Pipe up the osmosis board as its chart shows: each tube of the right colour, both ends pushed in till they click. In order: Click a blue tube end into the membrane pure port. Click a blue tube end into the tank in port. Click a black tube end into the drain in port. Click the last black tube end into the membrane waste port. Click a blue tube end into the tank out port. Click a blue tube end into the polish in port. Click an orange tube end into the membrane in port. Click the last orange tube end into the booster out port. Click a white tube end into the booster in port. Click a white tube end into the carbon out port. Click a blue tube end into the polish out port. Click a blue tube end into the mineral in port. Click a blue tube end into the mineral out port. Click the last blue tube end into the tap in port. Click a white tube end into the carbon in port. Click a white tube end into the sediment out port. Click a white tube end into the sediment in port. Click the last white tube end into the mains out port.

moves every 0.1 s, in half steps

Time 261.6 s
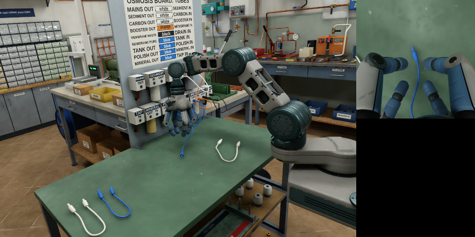C520 R494611506498598479458518589044t500468658i532500658m500532658r468500658e552538486

R505538491469480516500
R505536493470484517500
R505524493479490512500
R503510497
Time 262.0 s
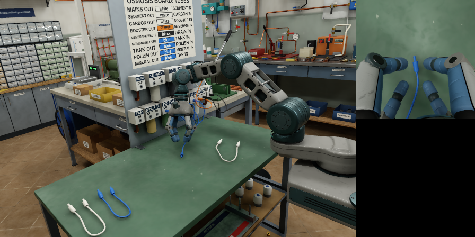C520 R494617505492592462446529579044t500468658i532500658m500532658r468500658e553543499

hold
hold
R498518499497492501500t500505500i494500500m500495500r506500500
R497538501495484502500
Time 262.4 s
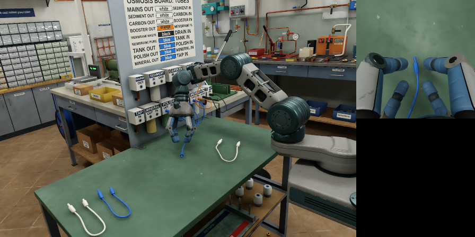C520 R494618504492591460444529577043t500469658i531500658m500531658r469500658e553545501

R497548501495482502500t500505500m500495500r506500500
R499548504497484503500t500503499i496500498m500496499r504500498
R500542500497490501500t500506498i491500497m500492497r509500497
R499538502t500505500i495500500m500495500r505500500
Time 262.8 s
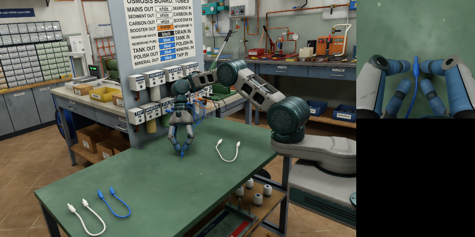C520 R494628504496590456435531569030t500475657i524500656m500525657r476500657e550551504

R499526502
R501512503502500501500t500503501i498500501m500498501r502500501
R501510503t500504501i496500501m500499502r502500502
R499510504t500505500i496500500m500499501r502500501
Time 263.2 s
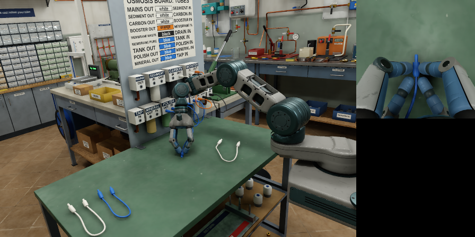C520 R494631505496590457435530569018t500480658i520500657m500518656r484500656e549551502

R499508504t500505500i496500500m500499502r501500502
R499508504t500506500i495500500m500499502r502500502
R501508504t500505500i495500500m500499502
R501510503t500506499i495500500m500498501r502500501
